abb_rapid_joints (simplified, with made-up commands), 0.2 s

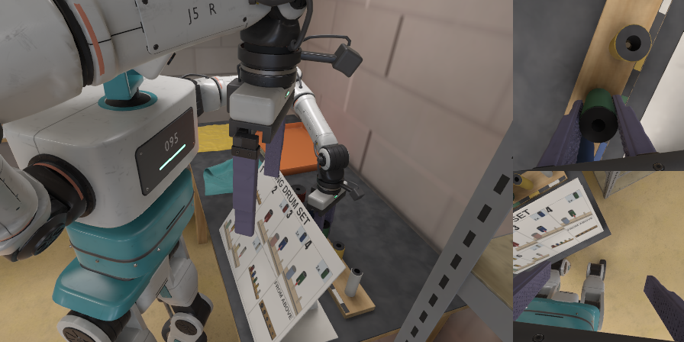R joints 147 28 -108 96 140 -98 63, 355 -113 438, 0 0 -100, 0 -100 0, 128. L joints 96 48 -115 103 -92 67 -151, 462 237 60, 4 -3 -100, -43 -90 0, 39. Torso joints 385. Base. Camera 440 -461 714, -21 81 -55, 96 28 5
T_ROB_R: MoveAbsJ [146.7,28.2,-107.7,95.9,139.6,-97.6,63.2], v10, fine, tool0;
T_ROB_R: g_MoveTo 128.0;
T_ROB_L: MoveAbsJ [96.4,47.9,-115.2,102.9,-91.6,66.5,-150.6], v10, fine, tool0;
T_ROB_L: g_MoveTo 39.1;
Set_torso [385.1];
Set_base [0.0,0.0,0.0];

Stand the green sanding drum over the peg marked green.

T_ROB_L: MoveAbsJ [96.3,47.9,-115.2,103.0,-91.7,66.4,-150.5], v10, fine, tool0;
T_ROB_L: g_MoveTo 60.3;
Set_base [-0.1,0.0,0.0];
